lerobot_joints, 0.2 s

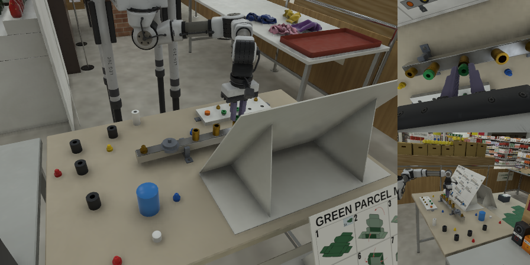R joints -69 97 85 99 83 94 150, 727 175 956, 0 1 -100, 0 -100 -1, 20. Torso joints 623. Base. Camera 1413 -265 1482, -73 32 -60, 39 92 2
{"j1.pos": -69.4, "j2.pos": 96.5, "j3.pos": 84.6, "j4.pos": 98.9, "j5.pos": 83.2, "j6.pos": 94.5, "j7.pos": 150.2, "grip.pos": 18, "t1.pos": 623.5, "forward.pos": 0.0, "left.pos": 0.0, "turn_left.pos": 0.0}

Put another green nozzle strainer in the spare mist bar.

{"j1.pos": -69.5, "j2.pos": 96.1, "j3.pos": 85.1, "j4.pos": 99.1, "j5.pos": 83.8, "j6.pos": 94.0, "j7.pos": 150.1, "grip.pos": 10, "t1.pos": 623.5, "forward.pos": 0.0, "left.pos": 0.0, "turn_left.pos": 0.0}
